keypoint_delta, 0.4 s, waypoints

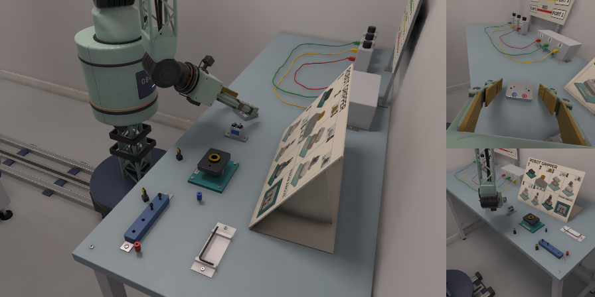R 76 579 1000, 69 57 45, 55 0 -84, 106. Camera 629, 1 61 79, 100 -2 0

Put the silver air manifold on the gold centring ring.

R510520507501500499501500498
